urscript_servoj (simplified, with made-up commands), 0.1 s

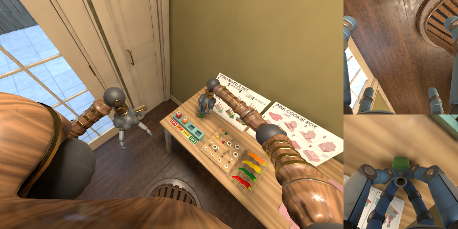R joints 19 54 -77 68 52 -87 -2, 758 -53 94, 0 0 -100, 68 74 0, 18, tips 0 -19 178, 19 0 179, 0 19 178, -19 0 179. L joints -82 -52 77 147 58 -115 136, 365 341 268, -1 0 -100, 0 -100 0, 195, tips 0 110 179, 110 0 179, 0 -110 179, -110 0 179. Torso joints 522. Base. Camera 105 23 935, 53 16 -83, 29 -96 0
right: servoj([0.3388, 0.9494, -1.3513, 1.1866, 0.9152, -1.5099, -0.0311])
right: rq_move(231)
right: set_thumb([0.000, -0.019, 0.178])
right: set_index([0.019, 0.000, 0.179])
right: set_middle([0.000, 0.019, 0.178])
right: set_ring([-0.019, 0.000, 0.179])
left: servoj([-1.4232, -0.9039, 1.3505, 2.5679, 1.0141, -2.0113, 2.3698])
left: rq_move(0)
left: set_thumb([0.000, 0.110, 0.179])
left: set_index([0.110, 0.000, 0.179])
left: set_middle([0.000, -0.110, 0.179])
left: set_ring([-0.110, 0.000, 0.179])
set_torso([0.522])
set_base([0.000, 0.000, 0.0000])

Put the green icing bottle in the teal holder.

right: servoj([0.3788, 0.9476, -1.3651, 1.2791, 0.9154, -1.5563, 0.0139])
right: rq_move(251)
right: set_thumb([0.000, -0.005, 0.170])
right: set_index([-0.003, 0.001, 0.165])
right: set_middle([0.000, -0.002, 0.166])
right: set_ring([0.003, 0.000, 0.166])
left: servoj([-1.4224, -0.9039, 1.3501, 2.5696, 1.0140, -2.0117, 2.3706])
set_base([0.000, 0.000, 0.0001])
